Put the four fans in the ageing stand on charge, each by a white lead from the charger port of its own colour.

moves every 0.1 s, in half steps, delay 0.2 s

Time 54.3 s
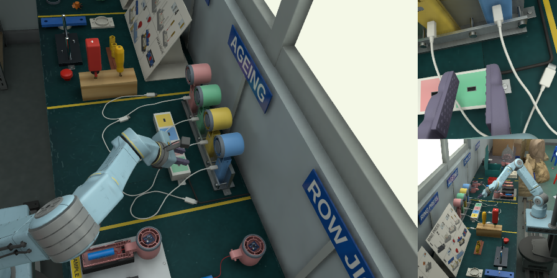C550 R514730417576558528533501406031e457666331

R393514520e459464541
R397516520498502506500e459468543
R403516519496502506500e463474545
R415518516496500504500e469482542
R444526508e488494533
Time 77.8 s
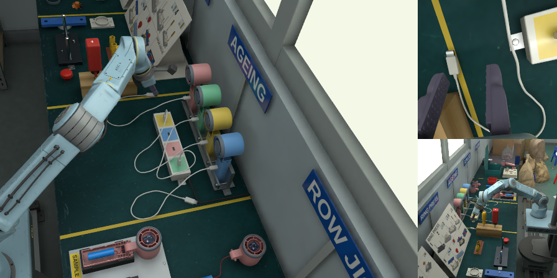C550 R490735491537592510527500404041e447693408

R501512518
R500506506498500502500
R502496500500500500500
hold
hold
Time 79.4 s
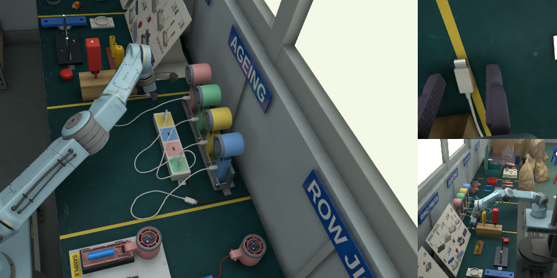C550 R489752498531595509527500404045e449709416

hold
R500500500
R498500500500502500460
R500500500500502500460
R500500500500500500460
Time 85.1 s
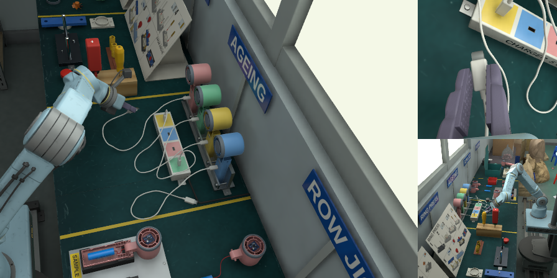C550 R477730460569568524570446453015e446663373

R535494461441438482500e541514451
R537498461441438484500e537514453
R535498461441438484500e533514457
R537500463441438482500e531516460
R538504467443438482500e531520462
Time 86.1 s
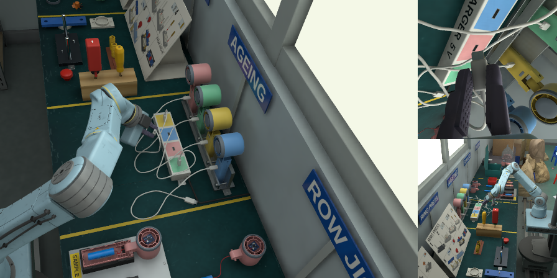C550 R496731441563574522516459590015e465673350

R531518488451440486500e531536486
R526520494465458489500e525532492
R524524500479474493500
R520528503
R514522503498498500500
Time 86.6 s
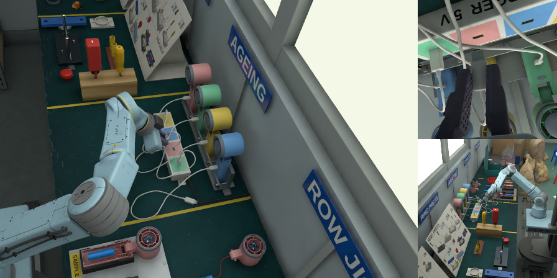C550 R504736439560577522469498595015e473683347

R504510502
R500502502
hold
hold
hold
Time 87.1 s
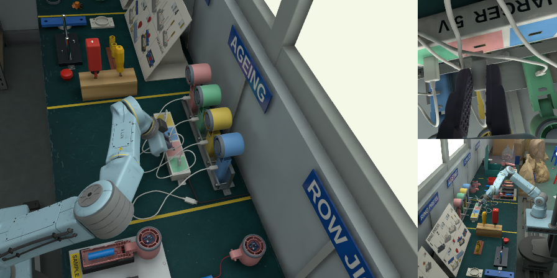C550 R506739440560577522468498595015e474685348

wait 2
R508500501498500498500
R516502505498498496500
R519508507
R514512505500500498500
R506512504
R502512502
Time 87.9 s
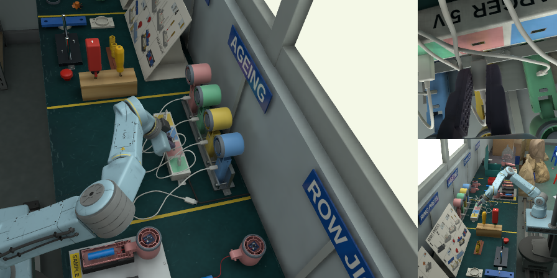C550 R509740440561576521467500594015e475687349

R500514500
R500518500e508514499
R500522500e510518499
R500528500
R500526500
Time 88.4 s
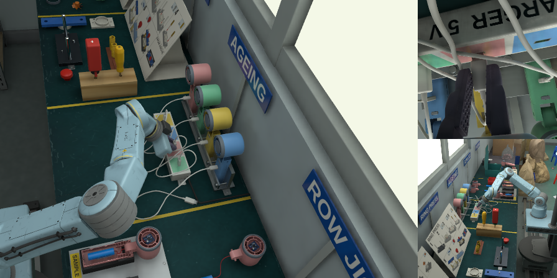C550 R509743441562575521467500594015e476689350

hold
hold
R500508500
R502500500
hold
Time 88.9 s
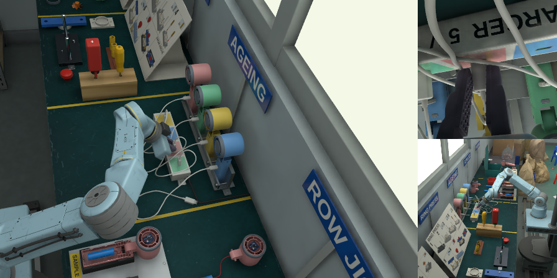C550 R509744441563575521467501594015e476689350

R500498498
hold
hold
R500500500500500500510
R500502500500500500515
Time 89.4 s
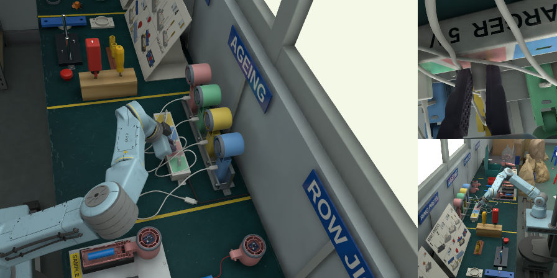C550 R509744441562576521467500594015e476689350

hold
hold
hold
R498498498
R488486497
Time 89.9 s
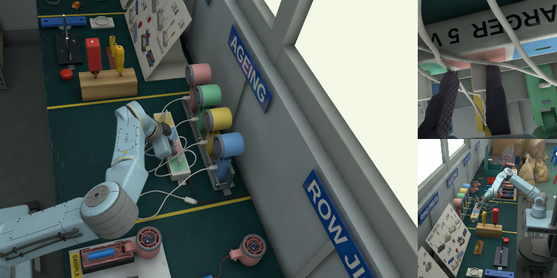C550 R509744441562576521467500594030e476689350

R475470494
R459450489502502500500e475458488
R453438481506508502500e466448480
R466446468523528506500e462446471
R489462459539550511508e463452463
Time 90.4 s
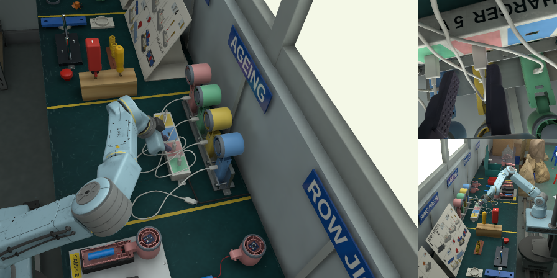C550 R501734438562575521470498595030e471680347

R507474453551564516500e467460458
R512478451557570518500e469464458
R518482449561574518500e469466458
R518486449561574516500e467470462
R522490448561572516500e469474462
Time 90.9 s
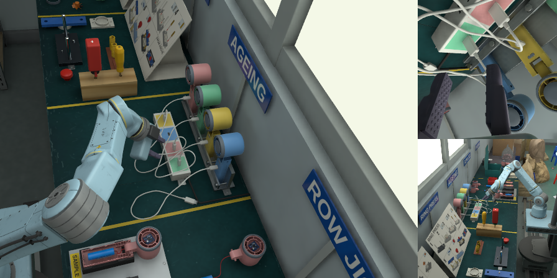C550 R502726425565574520529452583038e461669336

R526494446563572515500e471478462
R532500444565572515500e475482464
R532504444565570513500e479486465
R534506443565570513500e482490467
R534508443565570513500e484492471
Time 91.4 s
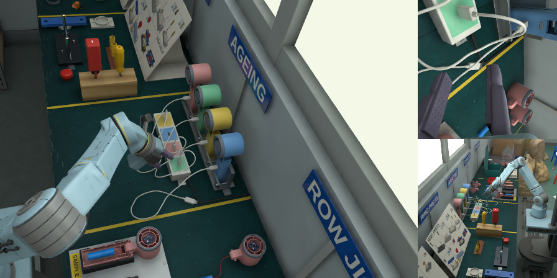C550 R510725411569570519570429508038e454663326

R532512448565570513500e488496473
R528516450567568513500e486496479
R523524454565564511500e479486493
R519526461561560510500e488490497
R517528465561560510500e503506490
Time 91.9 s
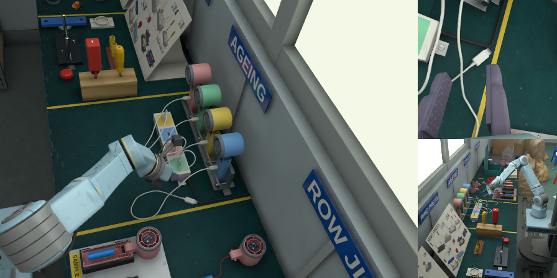C550 R518729396572567517555459427038e449661321

R517532465559556508500e515516481
R512534475542542505500e519520485
R505534488520520503500e522520492
R500526498506506502500
R500512500502502500500
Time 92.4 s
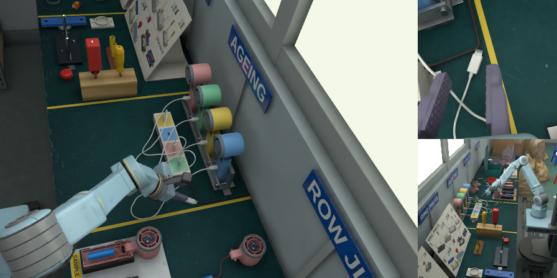C550 R521738389575564514519499402038e453664317

hold
hold
hold
R511516507500498500500
R523532514500496500500
R530542520500496500500
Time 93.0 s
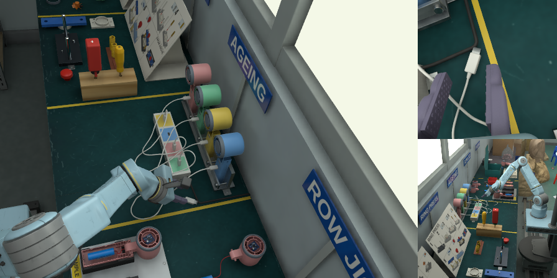C550 R521740389575564514518500402038e455666318

R528542520500494500500e546546505
R521536515e536540499
R512526505
R502518504
R502518502
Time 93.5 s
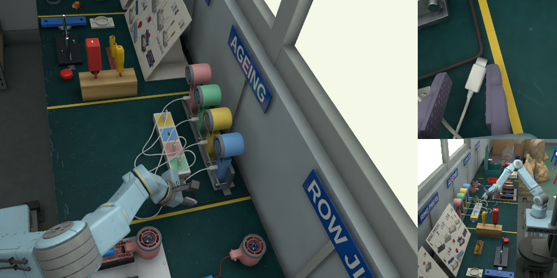C550 R528750393575565517522500403038e465676319

hold
R500504498
hold
R500500500500500500462
hold
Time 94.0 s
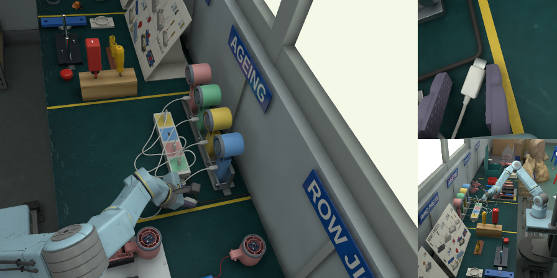C550 R528753393575564517522500403038e467678319

hold
hold
hold
hold
hold
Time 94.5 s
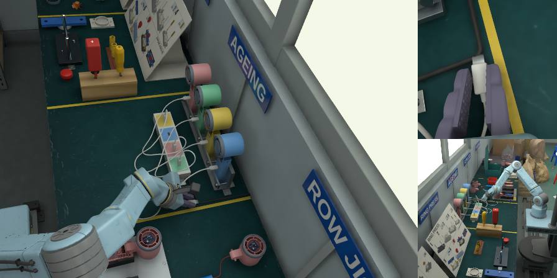C550 R528753394575564517522500403015e467678319

hold
R494478496
R488454495498498500500e468464496
R476432504492492499500e454448501
R467426514480482497500e445440512
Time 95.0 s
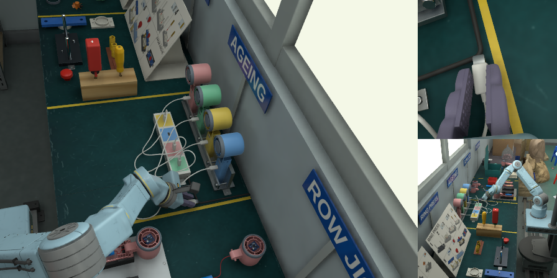C550 R527748393575564517523499403015e463674319

R450436536459462493500e446442528
R442456554443444488500e457456541
R439468565433434487500e469466546
R443474566431434487500e479476546
R451480570433432487500e493490545
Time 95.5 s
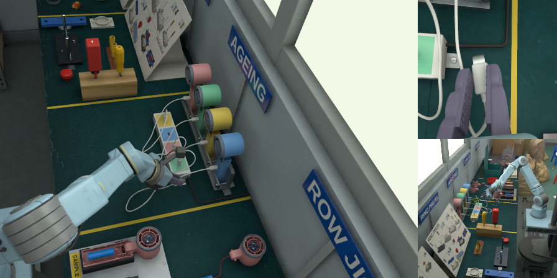C550 R514733404572566519556460428015e451661327

R457486573433432485500e505502546
R463492577433430485500e518510549
R468496579433430485500e526518550
R473500576435430485500e530524552
R473502576435430485500e530528554
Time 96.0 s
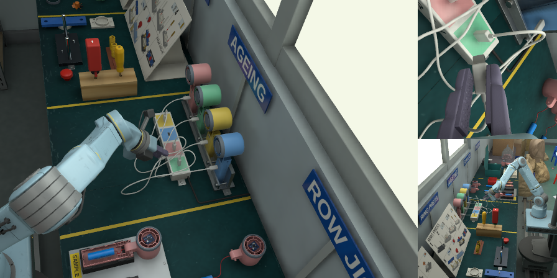C550 R502729424568570521570429510015e453661340

R477504572435428485500e530532552
R483506565437428485500e530534548
R490510557439428482500e531538542
R494512553439426482500e533540540
R497514546439426484500e531542536
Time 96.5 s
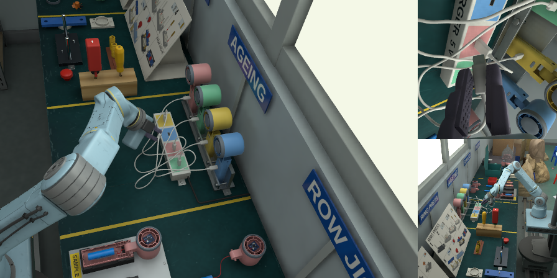C550 R497731443564574521527453584015e461670354

R501516540443428484500e528542532
R506520530455444487500e524538524
R510522523471462492500
R513526515486480495500
R515526507
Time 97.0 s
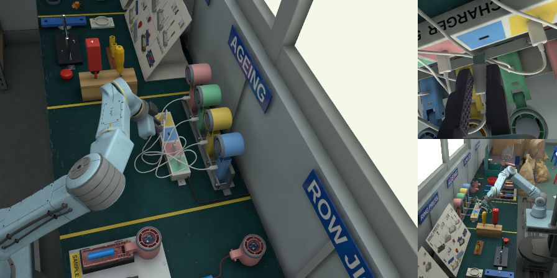C550 R498736453561577521470497595015e469681362

R510516503
R504506502500500500500
hold
hold
hold
hold
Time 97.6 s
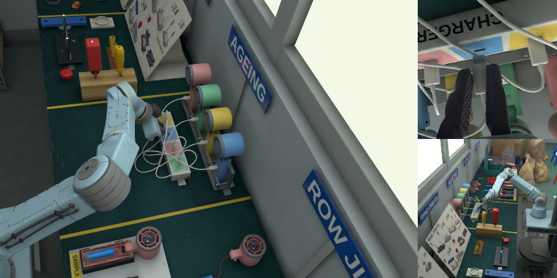C550 R500740454561576522468499595015e470684363

hold
R496500504498502498500
R493500509496502498500
R493508509498502498500
R498516502
R504514500500500500500
R510506499
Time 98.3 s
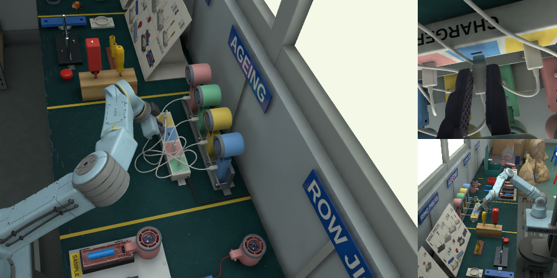C550 R499741455562576520469501595015e469684366

R516502499e510512497
R520500499e512514495
R518500499
R512500501
R506500502
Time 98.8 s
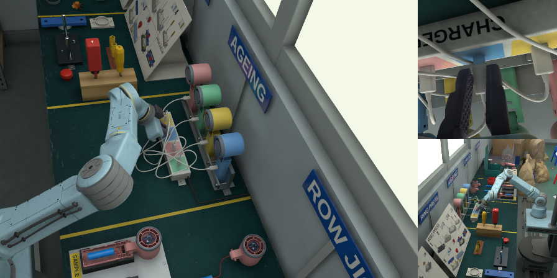C550 R503742455562576520469501595015e472686365

hold
hold
hold
R500508500
R500516500
R500524500
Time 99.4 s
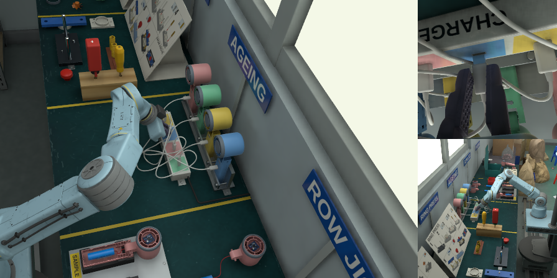C550 R504742455562576520469501595015e472687365

R500530500
R502526500
hold
hold
R502510500
R502502500
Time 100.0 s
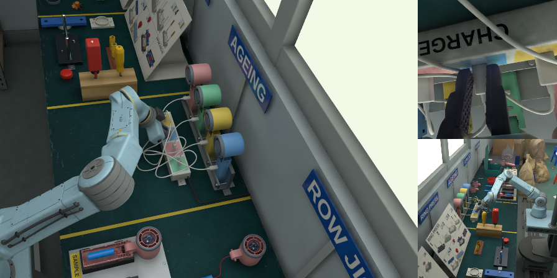C550 R503745455563575520469501595015e472688366

R502500498
hold
hold
R500500500500500500510
R500502500500500500515
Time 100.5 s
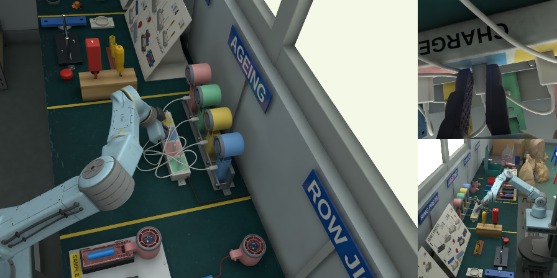C550 R504745455562576520469501595015e472687366

hold
R502502498
hold
R500498498
R488486497e496494498
R473470494
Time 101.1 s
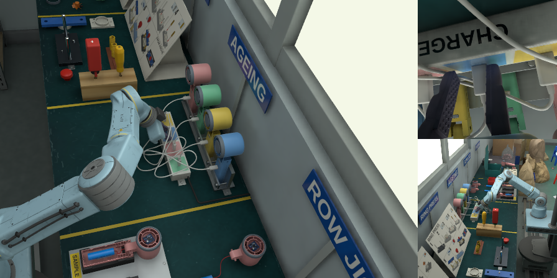C550 R503745455562576520468501595030e472687366

R457448489
R447432482500500500503
R455438461500500498500e467442462
R476454440502500496505e476452440
R498470416503500492500e480460417
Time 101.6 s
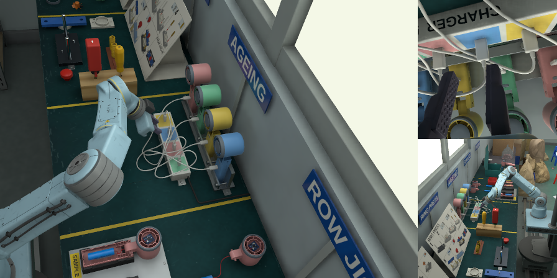C550 R493731450563575520469501595033e465676360

R511480399503500490503e483468403
R518488392503500490500e482474395
R520488392503500490504e480480395
R520488392503500488500e478486393
R520488392503500488503e474494394
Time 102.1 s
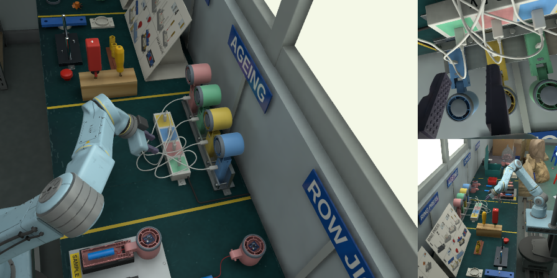C550 R495726424569569522469501595043e459667334

R518488392503500490500e472502390
R520488392505500490503e470510390
R519488398505502488500e470518394
R517490405503502490500e473526402
R513492429501500492500
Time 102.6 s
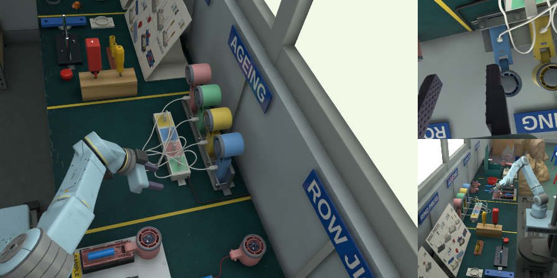C550 R500722395576560525469500595049e452668304

R509494453
R504498478502500498500
hold
hold
hold
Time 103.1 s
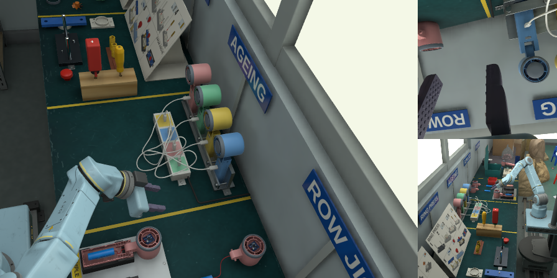C550 R502721383578557526469500595049e448672292

hold
hold
hold
hold
hold
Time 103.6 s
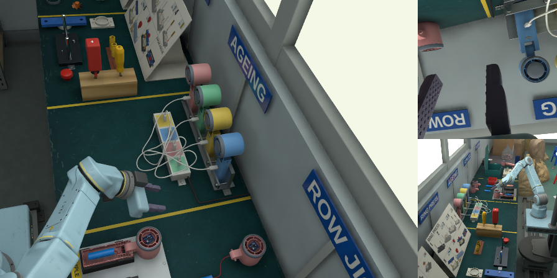C550 R502721383578557525469500595049e448672292

hold
hold
hold
hold
hold
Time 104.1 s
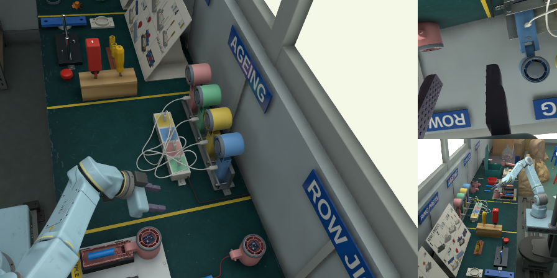C550 R502721383578557525469500595049e448672292

done
